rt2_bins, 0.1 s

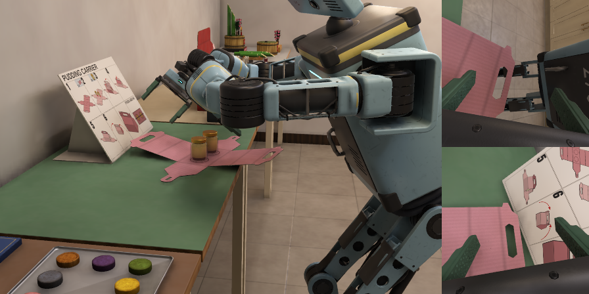R 600 -285 138, 67 34 -66, 74 -35 57, 110. L 319 -94 137, -68 -34 -65, -73 36 58, 110. Base. Camera 524 1391 517, -7 -95 -29, -100 7 0

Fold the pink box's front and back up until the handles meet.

0 133 127 124 135 152 127 1 125 133 125 119 104 127 0 128 128 128
